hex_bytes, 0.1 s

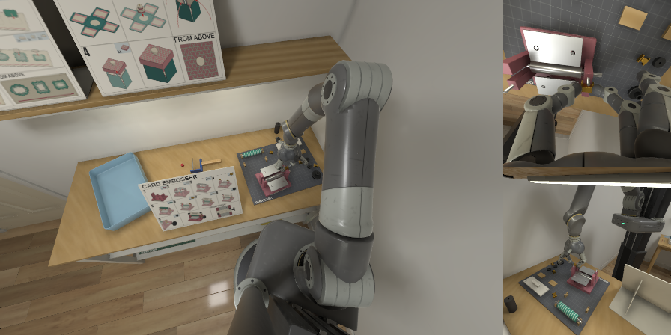R 190 850 481, 7 99 -11, 87 -1 49, 17, tips 0 -22 175, 30 94 177, 0 19 177, -30 108 170. Base. Head 20 61. Camera 976, 0 87 49, 100 0 0

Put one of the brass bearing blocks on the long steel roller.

8078008487ED804803FBD800800800800800800800800800800800800800800800800800
